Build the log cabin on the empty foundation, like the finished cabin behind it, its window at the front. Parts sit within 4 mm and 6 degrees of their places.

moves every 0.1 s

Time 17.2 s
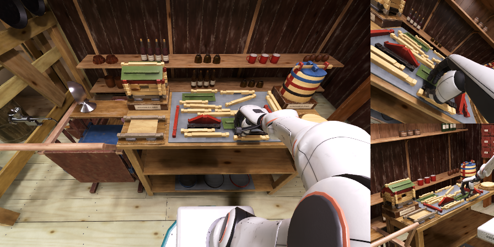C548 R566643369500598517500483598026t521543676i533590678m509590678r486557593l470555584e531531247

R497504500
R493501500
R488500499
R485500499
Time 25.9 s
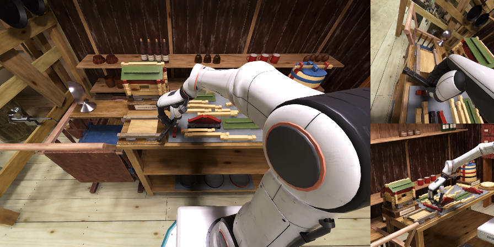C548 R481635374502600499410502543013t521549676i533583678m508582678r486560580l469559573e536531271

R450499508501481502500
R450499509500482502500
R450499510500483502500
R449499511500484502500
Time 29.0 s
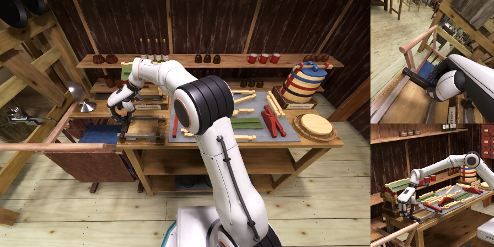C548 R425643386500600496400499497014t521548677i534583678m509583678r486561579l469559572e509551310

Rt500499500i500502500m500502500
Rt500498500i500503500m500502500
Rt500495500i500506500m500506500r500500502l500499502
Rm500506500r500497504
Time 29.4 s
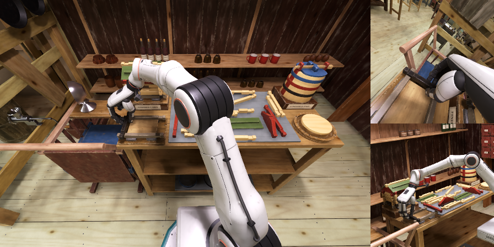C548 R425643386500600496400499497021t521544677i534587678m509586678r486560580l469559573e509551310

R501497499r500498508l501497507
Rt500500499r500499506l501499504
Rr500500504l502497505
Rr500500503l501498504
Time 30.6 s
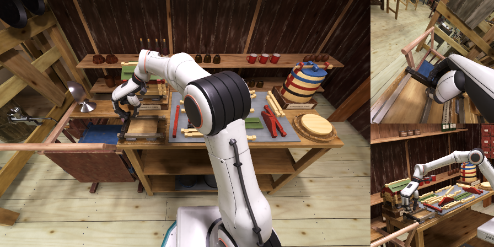C548 R435634386499600497400499502021t521546676i534588678m509588677r486557593l470556583e515545304

R545496502499517500500m500502501l500500501
R538498501500517499500
R533498501500518499500
R531498501500518499500
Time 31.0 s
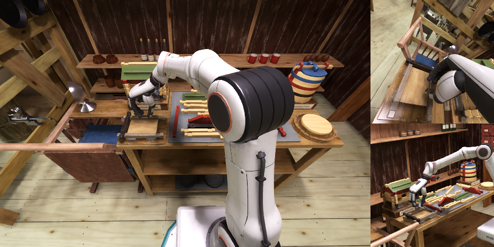C548 R452633387498600497404499528025t521544677i534590679m509590678r486557594l470556584e524538294

R530498501500518499500
R530498501501518499500
R530497500501518499500
R530497500500518499500
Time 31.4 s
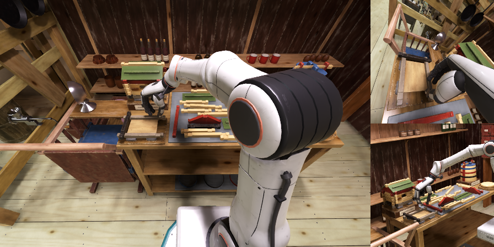C548 R465633388497600498416499554025t521544677i534590679m509590678r486557594l470556584e530534284

R530498501500518498500
R530498502501518498500
R530497501501518499500
R530497501500517499500
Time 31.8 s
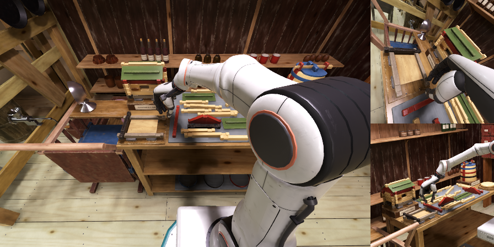C548 R478632388497600498433499575025t521544677i534590679m509590678r486557594l470556584e534532276

R531498501500518499500
R530498501500518498500
R530498501500518498500
R529498502500518498500
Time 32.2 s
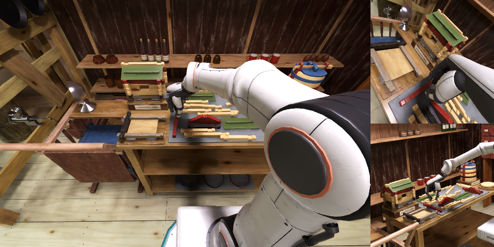C548 R491632389497600499457500590025t521544677i534590679m509590678r486557594l470556584e536531269

R530498501500518498500
R530498501500518498500
R534498502500518498500
R539498502500517498500
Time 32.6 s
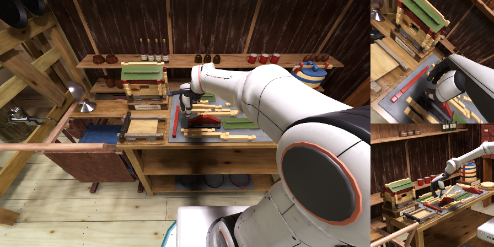C548 R505631390498600499483501599025t521544677i534590679m509590678r486557594l470556584e537530264

R543498502500515499500
R544498503500512499500
R539502502500508498500
R527507501
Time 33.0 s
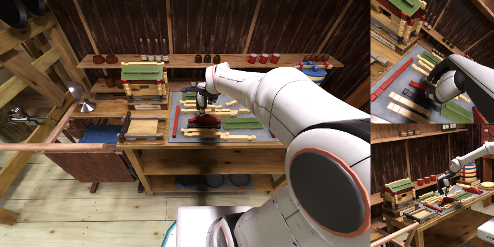C548 R522631390498600499501501600025t521544677i534590679m509590678r486557594l470556584e538530262

R515507501
R507503501
R502500500
hold
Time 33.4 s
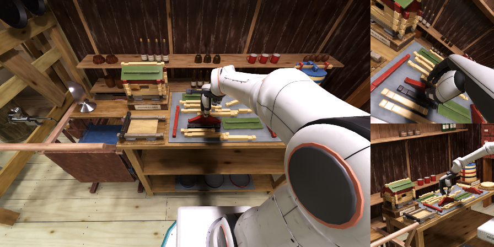C548 R526633391499600499502501600025t521544677i534590679m509590678r486557594l470556585e538530262

hold
hold
hold
R501501500
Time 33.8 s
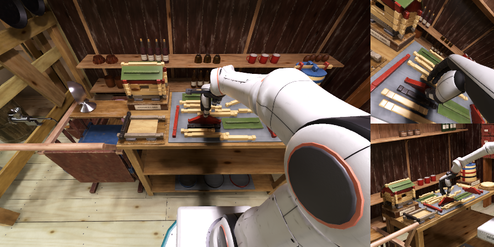C548 R526633391499600499502501600025t521544677i534590679m509590678r486557594l470556584e538530263

hold
R500500499
R500499499
hold
R501500500
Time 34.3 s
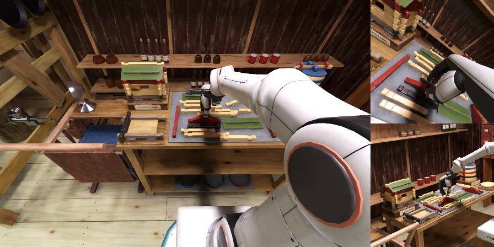C548 R526633391499600499502501600025t521544677i534590679m509590678r486557594l470556585e538530263

R501506500500501500500
R501512500500501499500
R501516499
R501515499
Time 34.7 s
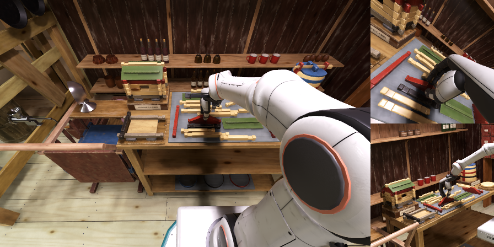C548 R526639391500600499502501600025t521544677i534590679m509590678r486557594l470556584e538530265

R501511499
R500508499
hold
hold
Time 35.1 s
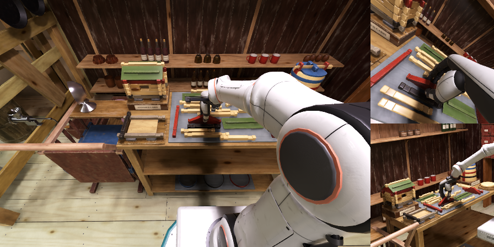C548 R526642391500600499502501600025t521544677i534590679m509590678r486557594l470556584e538530267

R501499500
Rt500505500i500493500m500494500
hold
Rt500505500i500493500m500494500
Rt499500500i500497499m500494499
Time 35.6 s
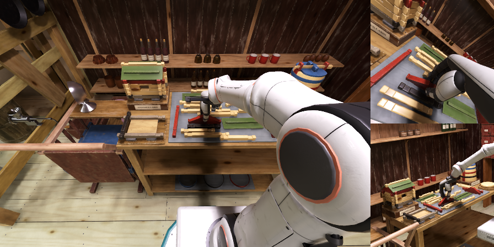C548 R526642391500600499503501600016t521547677i534584679m509585678r486557594l470556584e538530267

R500500499t500502499i500497499m500499499
Rt501509497i499495498m500497498r500500498l500500499
Rt502517495i498492498m500495497r500500496l501500496
Rt502520494i498490497m500492497r500500496
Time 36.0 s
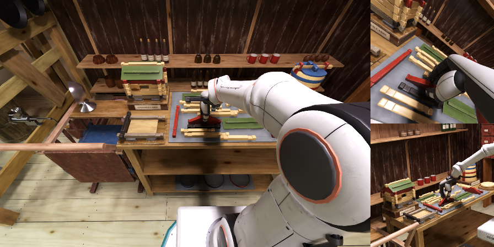C548 R526642391500600499503501600014t521548676i534582678m509583678r486557592l470556583e538530267

Rr500500496l501501496
Rm499491496r500500496l501501496
Rr500500496
Rr500501496l500501497
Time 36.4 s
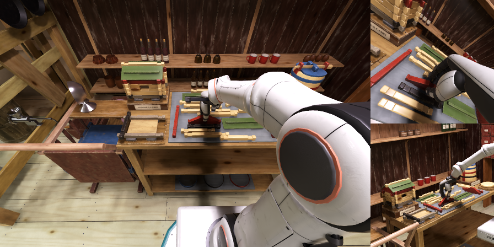C548 R526642391500600499503501600013t521549676i534582679m509583678r486557587l470557578e538530267

Rr500501496l500501497
hold
Rr499501496l500501497
R501494499
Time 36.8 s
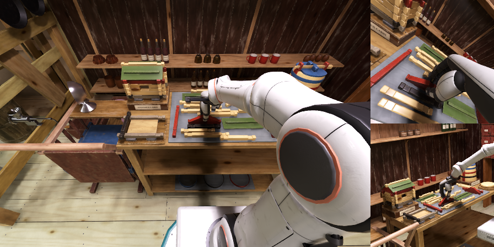C548 R526642391500600499503501600013t521549676i534582679m509583678r486558582l470558574e538530267

R501485499
R506476502i498490496r500502499l500501499
R516472507
R528477513
